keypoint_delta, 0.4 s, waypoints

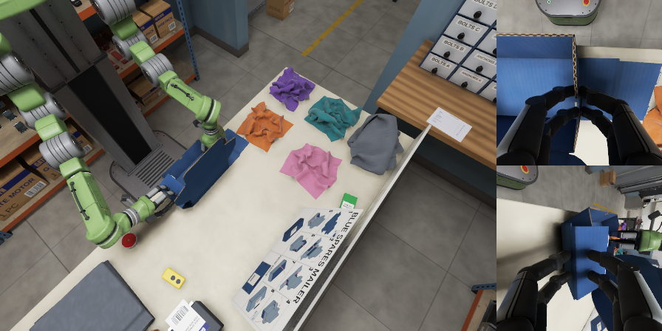R -311 935 352, 50 58 65, 35 -82 46, 23, tips 19 -20 147, 18 20 147, -18 20 147, -18 -20 147. L -154 962 553, -3 100 -4, 63 5 78, 0, tips 17 4 145, 18 -9 144, -18 -5 142, -18 8 144. Base. Camera 1806, -2 89 45, 100 2 0

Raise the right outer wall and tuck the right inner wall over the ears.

R501501499502496503499504499t500500500i500500500m500500500r500500500 L499528492499499501499499501t500487494i500513494m500512494r500487494 B500500500
